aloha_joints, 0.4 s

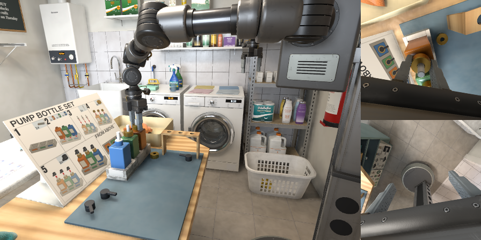R joints 135 53 -129 138 -71 17 -166, 370 -350 331, 0 0 -100, -42 -91 0, 110. L joints 92 22 -118 62 -67 15 32, 633 292 146, -1 0 -100, -99 16 1, 36. Torso joints 872. Base. Camera -2 883 453, 54 -78 -32, -82 -57 -1
[1.600, 0.392, -2.059, 1.075, -1.166, 0.255, 0.564, 0.33, 2.363, 0.933, -2.246, 2.417, -1.243, 0.294, -2.901, 1.00, 0.872, 0.000, 0.000, 0.000]

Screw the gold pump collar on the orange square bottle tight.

[1.642, 0.366, -2.217, 1.104, -1.040, 0.343, -0.362, 0.23, 2.345, 0.933, -2.251, 2.418, -1.236, 0.273, -2.899, 1.00, 0.878, 0.000, 0.000, 0.000]
